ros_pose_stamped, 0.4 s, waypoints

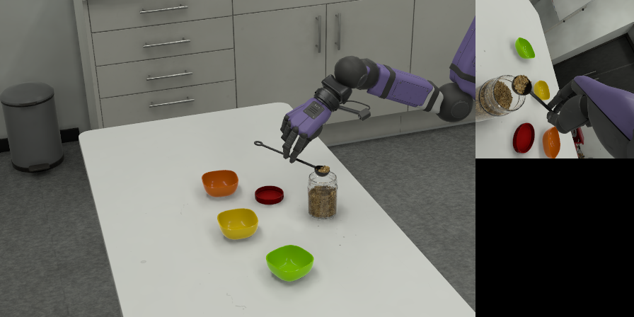R 580 43 139, 39 -21 -90, 76 63 19, 2, tips 15 40 121, 24 56 121, 6 57 122, -8 29 64, -17 31 57. Camera 1121 1599 971, -23 -86 -45, -96 27 -4
pose: {position: {x: 0.5795, y: 0.0427, z: 0.1385}, orientation: {x: 0.431, y: 0.873, z: -0.007, w: 0.228}}
gripper: {position: 0.0021}
thumb: {thumb_x: 0.0151, thumb_y: 0.0396, thumb_z: 0.1212}
index: {index_x: 0.0236, index_y: 0.0560, index_z: 0.1214}
middle: {middle_x: 0.0059, middle_y: 0.0575, middle_z: 0.1222}
ring: {ring_x: -0.0078, ring_y: 0.0290, ring_z: 0.0639}
little: {little_x: -0.0172, little_y: 0.0312, little_z: 0.0565}

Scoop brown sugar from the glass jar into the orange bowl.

pose: {position: {x: 0.5809, y: 0.0387, z: 0.1453}, orientation: {x: 0.454, y: 0.875, z: 0.011, w: 0.169}}
gripper: {position: 0.0000}
thumb: {thumb_x: 0.0171, thumb_y: 0.0489, thumb_z: 0.1171}
index: {index_x: 0.0229, index_y: 0.0503, index_z: 0.1194}
middle: {middle_x: 0.0057, middle_y: 0.0535, middle_z: 0.1203}
ring: {ring_x: -0.0080, ring_y: 0.0292, ring_z: 0.0627}
little: {little_x: -0.0167, little_y: 0.0312, little_z: 0.0573}
